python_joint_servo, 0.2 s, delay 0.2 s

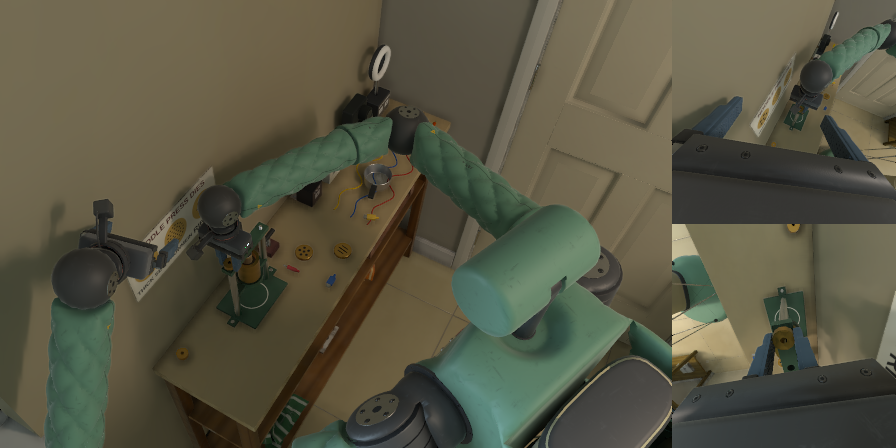R joints 85 10 -83 100 -94 97 -24, 657 204 243, 0 -1 -100, 91 41 0, 27. L joints 44 62 4 126 -81 90 -4, 602 391 560, 55 -58 -60, -78 -62 -11, 110. Torso joints 674. Camera -99 565 1467, 45 -41 -80, -64 -77 3
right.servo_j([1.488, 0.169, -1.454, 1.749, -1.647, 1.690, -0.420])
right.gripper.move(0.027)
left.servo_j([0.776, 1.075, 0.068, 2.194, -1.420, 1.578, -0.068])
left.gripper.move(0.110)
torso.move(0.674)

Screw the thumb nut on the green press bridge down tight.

right.servo_j([1.489, 0.170, -1.453, 1.749, -1.645, 1.694, -0.404])
right.gripper.move(0.045)
left.servo_j([0.775, 1.075, 0.070, 2.193, -1.420, 1.577, -0.070])
